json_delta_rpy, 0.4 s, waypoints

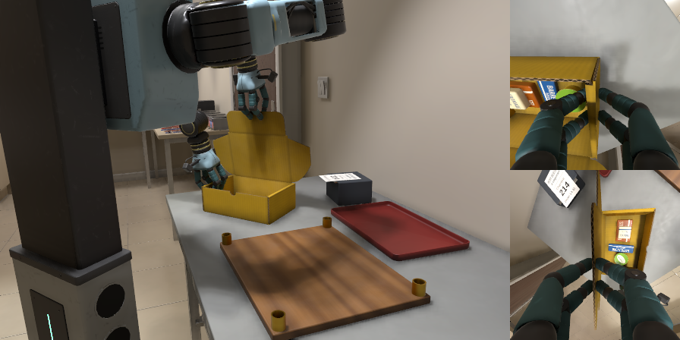R 511 -12 289, 27 0 -96, -96 1 -27, 0, tips 18 -8 130, 19 6 131, -19 7 131, -19 -7 131. L 445 115 56, 21 -11 -97, 3 99 -10, 4, tips 19 10 130, 19 -10 131, -19 -10 130, -19 10 131. Base. Camera -457 -640 401, 81 54 -24, 54 -84 -4

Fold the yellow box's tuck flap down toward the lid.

{"right": {"position": {"x": -41.9, "y": -0.3, "z": -12.8}, "rotation": {"roll": -0.3, "pitch": -14.1, "yaw": 0.0}, "thumb": {"thumb_x": 0.0, "thumb_y": 8.4, "thumb_z": -3.8}, "index": {"index_x": 0.0, "index_y": -15.9, "index_z": -8.5}, "middle": {"middle_x": 0.0, "middle_y": -14.9, "middle_z": -7.5}, "ring": {"ring_x": 0.0, "ring_y": 16.3, "ring_z": -8.7}}, "left": {"position": {"x": -0.3, "y": -0.3, "z": 0.6}, "rotation": {"roll": 0.1, "pitch": 0.0, "yaw": -0.1}, "grip": 0.00, "thumb": {"thumb_x": 0.0, "thumb_y": -9.0, "thumb_z": -4.0}, "index": {"index_x": 0.0, "index_y": 17.2, "index_z": -8.5}, "middle": {"middle_x": 0.0, "middle_y": 14.6, "middle_z": -6.7}, "ring": {"ring_x": 0.0, "ring_y": -15.1, "ring_z": -7.3}}, "base": {"forward": 0.1, "left": 0.2, "turn_left": 0.0}}
